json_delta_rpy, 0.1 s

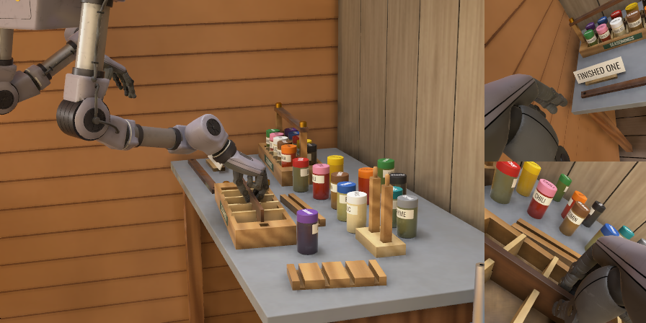R 373 -309 63, 10 2 -99, 84 -53 8, 2, tips 15 37 124, 21 54 126, 5 54 125, -12 43 56, -28 40 51. L 385 300 266, 0 0 -100, -100 0 0, 96, tips 15 12 123, 26 -105 124, 5 -106 125, -16 -106 122, -40 -102 103. Base. Camera -840 -1558 588, 67 70 -24, 72 -69 -3

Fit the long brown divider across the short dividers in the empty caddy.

{"right": {"position": {"x": 0.2, "y": 0.1, "z": -2.2}, "grip": 0.00}}
